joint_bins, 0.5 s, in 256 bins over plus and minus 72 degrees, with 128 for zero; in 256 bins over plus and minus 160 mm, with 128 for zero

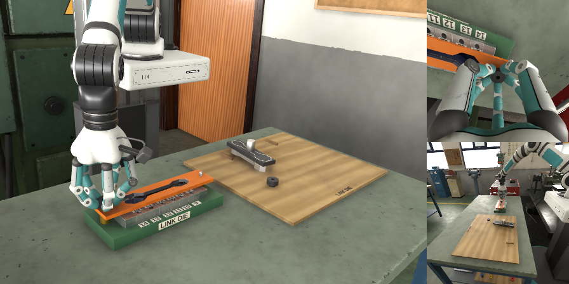R joints 39 48 82 0 50 87, 548 -390 76, -1 0 -100, -58 -81 0, 23, tips 0 -20 145, 20 -6 145, 12 16 145, -11 16 145, -19 -5 145. Torso joints 742. Base. Camera 1150 -683 457, -68 64 -36, 67 74 6

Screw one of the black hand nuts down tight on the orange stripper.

128 128 128 128 128 227 14 128 128 128 128 128 128 128 128 128 128 128 128 128 128 128 128 128 128 128
